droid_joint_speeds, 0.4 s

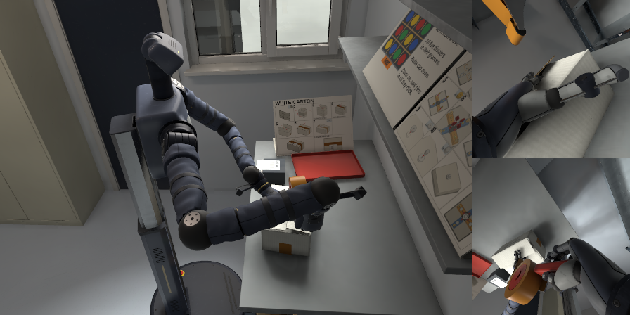R joints -17 85 28 91 115 -101 100, 397 -446 372, 5 91 -42, -9 -41 -91, 16, tips 16 31 124, 25 61 125, 6 62 124, -12 49 114, -16 26 75. L joints 44 12 -94 90 -5 -31 57, 414 -180 65, 22 -33 -92, -47 79 -40, 96, tips 123 -4 33, 26 -137 104, 4 -164 86, -18 -154 85, -29 -100 104. Torso joints 871. Base. Camera 86 -1143 1095, 14 81 -57, 97 -22 -8

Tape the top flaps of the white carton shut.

[0.76, 0.02, -0.80, -0.01, 0.01, 0.03, -0.03, 0.99, 0.000, 0.000, 0.000, 0.000, 0.000, 0.000, 0.000, 0.000, 0.000, 0.000, 0.000, 0.000, 0.000, 0.000, 0.000, -0.04, -0.01, 0.01, -0.07, -0.05, 0.05, 0.01, 0.00, 0.000, 0.000, 0.000, 0.004, -0.001, -0.001, -0.002, -0.003, -0.004, -0.003, 0.001, 0.001, -0.004, -0.008, -0.002, 0.023, 0.000, 0.000, 0.000]
